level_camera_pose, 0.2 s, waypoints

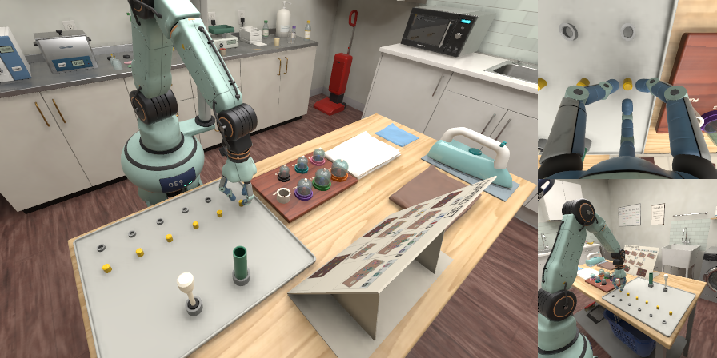R -65 544 553, 0 100 1, 99 0 12, 28, tips 0 -22 147, 19 11 146, -19 11 146. Base. Camera 588, 2 65 76, 100 -4 0
R484636388500600501599500512028t500500500i500500500m500500500 B500500500

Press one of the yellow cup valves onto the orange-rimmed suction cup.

R484637388500600501599500512029
